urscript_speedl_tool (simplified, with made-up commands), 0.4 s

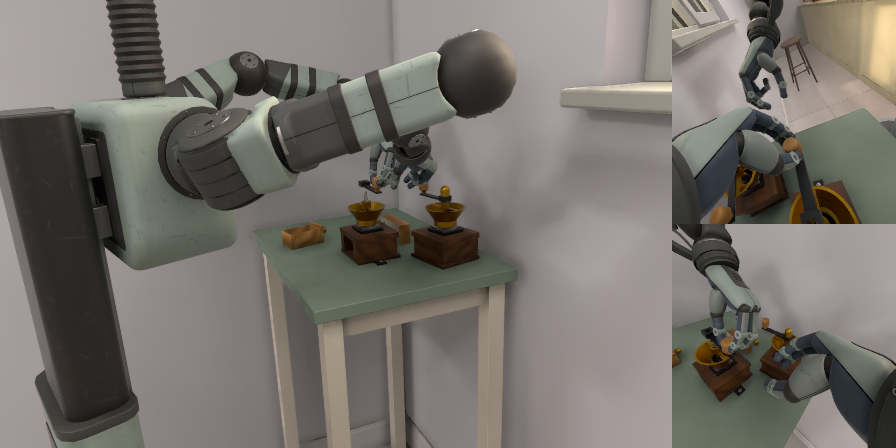R 115 225 1024, -38 76 52, 82 1 58, 25, tips 13 21 104, 20 58 105, 5 58 105, -8 34 55. L 74 236 1116, -32 92 -22, -57 0 82, 14, tips 13 -25 104, 19 -52 105, 6 -52 105, -8 -35 47. Base. Camera 429, -2 28 96, 100 7 0

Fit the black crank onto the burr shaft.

right: speedl(in_tool([0.001, 0.000, 0.000, 0.00, 0.00, 0.00]), a=5)
right: rq_move(176)
right: set_thumb([0.000, 0.000, 0.000])
right: set_index([0.000, 0.000, 0.000])
right: set_middle([0.000, 0.000, 0.000])
right: set_ring([0.000, 0.000, 0.000])
left: speedl(in_tool([-0.005, 0.001, 0.008, -0.02, 0.00, 0.02]), a=5)
left: rq_move(255)
left: set_thumb([0.000, 0.000, 0.000])
left: set_index([0.000, 0.000, 0.000])
left: set_middle([0.000, 0.000, 0.000])
left: set_ring([0.000, 0.000, 0.000])
set_base([0.000, 0.000, 0.000])
